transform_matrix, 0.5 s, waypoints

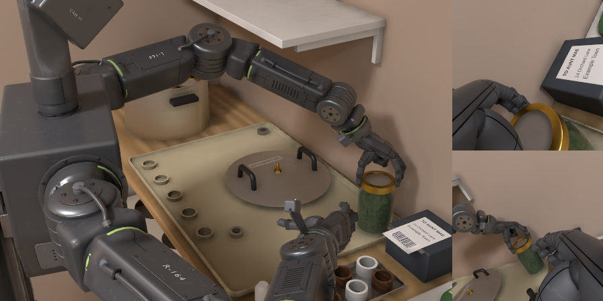R 443 -84 223, -8 94 -34, 100 9 -1, 81, tips 12 -20 98, 17 98 99, 3 99 100, -11 99 97, -24 96 79. L 680 118 128, -1 -3 -100, -95 30 1, 67, tips 13 1 105, 20 -79 106, 5 -80 105, -9 -36 47, -18 -35 42. Base. Camera 93 -882 832, 21 85 -49, 97 -26 -3
right matrix: -0.024 0.996 -0.083 0.443 0.338 0.086 0.937 -0.084 0.941 -0.006 -0.338 0.223; gripper: 0.081; thumb: 0.012 -0.020 0.098; index: 0.017 0.098 0.099; middle: 0.003 0.099 0.100; ring: -0.011 0.099 0.097; little: -0.024 0.096 0.079
left matrix: -0.304 -0.952 -0.014 0.680 -0.952 0.305 -0.027 0.118 0.030 0.005 -1.000 0.128; gripper: 0.067; thumb: 0.013 0.001 0.105; index: 0.020 -0.079 0.106; middle: 0.005 -0.080 0.105; ring: -0.009 -0.036 0.047; little: -0.018 -0.035 0.042
base: 0.000 0.000 0.000

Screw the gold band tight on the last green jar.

right matrix: -0.023 0.996 -0.083 0.444 0.338 0.086 0.937 -0.083 0.941 -0.007 -0.339 0.223; thumb: 0.013 -0.020 0.098; ring: -0.011 0.100 0.096
left matrix: -0.905 -0.425 -0.030 0.683 -0.424 0.905 -0.015 0.120 0.033 -0.001 -0.999 0.126; gripper: 0.053; thumb: 0.014 -0.038 0.100; index: 0.018 -0.058 0.105; middle: 0.005 -0.059 0.102
